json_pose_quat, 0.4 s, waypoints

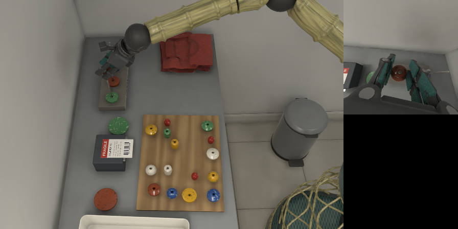R 1085 -195 240, 61 -1 -79, -2 -100 0, 38. Base. Camera 688 596 1234, 10 -54 -84, -98 -18 -1
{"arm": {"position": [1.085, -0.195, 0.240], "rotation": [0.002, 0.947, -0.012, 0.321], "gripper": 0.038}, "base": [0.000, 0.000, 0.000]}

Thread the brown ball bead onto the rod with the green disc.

{"arm": {"position": [1.100, -0.206, 0.246], "rotation": [0.003, 0.946, -0.012, 0.324], "gripper": 0.033}, "base": [0.001, 0.000, 0.000]}
